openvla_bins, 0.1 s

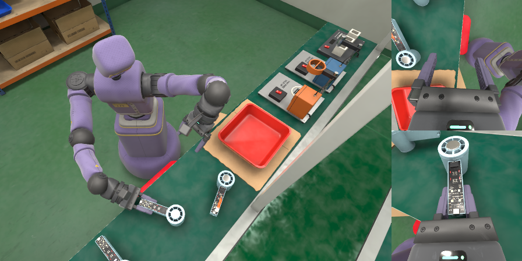R -145 246 720, 87 46 18, -32 81 -50, 24. L -18 27 671, -42 68 60, -70 -66 27, 68. Camera 778, 2 -53 -85

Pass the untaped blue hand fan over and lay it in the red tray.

128 128 128 128 128 128 1 128 128 128 128 128 128 255
